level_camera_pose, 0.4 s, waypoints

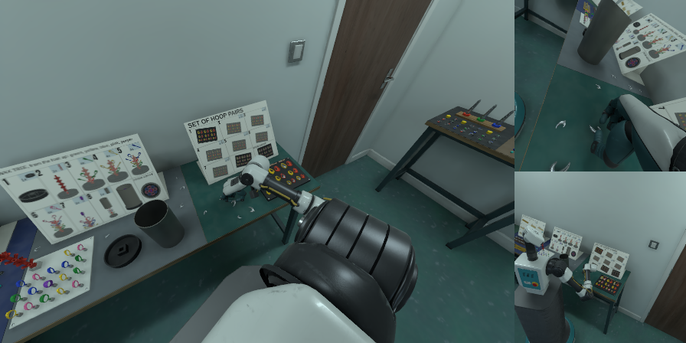R -98 641 413, 0 100 0, -100 0 -5, 4, tips 18 33 106, 18 61 108, 7 43 74, -10 40 66, -22 39 60. Base. Head -48 47. Camera 664, 0 74 68, 100 0 0
R475660353500600500400500495004t500500500i500500500m500500500r500500500l500500500 B500500500 E500500

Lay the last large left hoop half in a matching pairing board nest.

R475667354500600500400500496005t500499500
